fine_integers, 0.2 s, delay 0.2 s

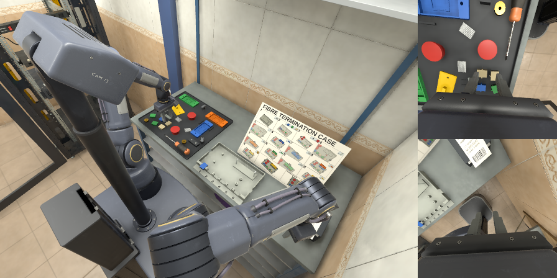R 241 -399 251, 0 0 -100, -50 -86 0, 26. L 393 386 91, -1 0 -100, -100 -2 1, 39. Base. Camera -74 -364 902, 48 44 -76, 69 -72 2
24133,-39904,25100,30329,-8171,28,2581,39316,38573,9116,22370,-21948,-22,3865,0,0,0

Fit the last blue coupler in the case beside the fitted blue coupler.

24142,-39867,25112,30322,-8170,24,2581,40595,46168,7774,22362,-22005,-44,3865,3,1,5
